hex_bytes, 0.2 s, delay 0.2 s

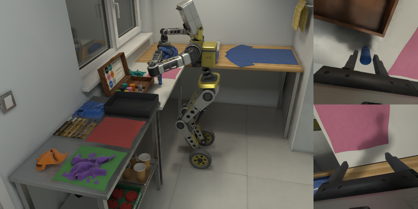R 36 817 2546, 0 100 0, -97 0 26, 110. L -22 897 2133, 0 100 0, 26 0 97, 45. Base. Camera 959, -3 48 88, 100 5 0

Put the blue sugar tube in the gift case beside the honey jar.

8008008008008008000008007FE806800800800D18800800800
